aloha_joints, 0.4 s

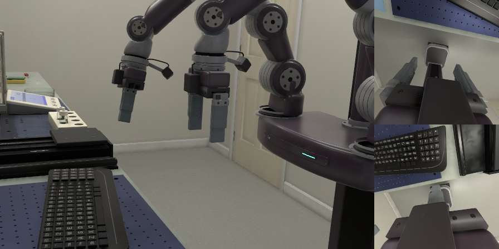R joints 11 22 8 102 18 38 -19, 496 -230 150, 21 16 -96, -7 -98 -17, 0. L joints -20 12 14 101 0 54 20, 410 60 183, 0 0 -100, 0 -100 0, 94. Torso joints 745. Camera 815 881 406, -39 -89 -23, -92 39 5
[-0.354, 0.207, 0.238, 1.758, -0.001, 0.938, 0.355, 1.00, 0.192, 0.391, 0.134, 1.783, 0.316, 0.671, -0.335, 0.00, 0.745]

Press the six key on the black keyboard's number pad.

[-0.354, 0.207, 0.238, 1.757, -0.001, 0.940, 0.354, 1.00, 0.188, 0.614, 0.171, 1.564, 0.583, 0.548, -0.516, 0.00, 0.745]
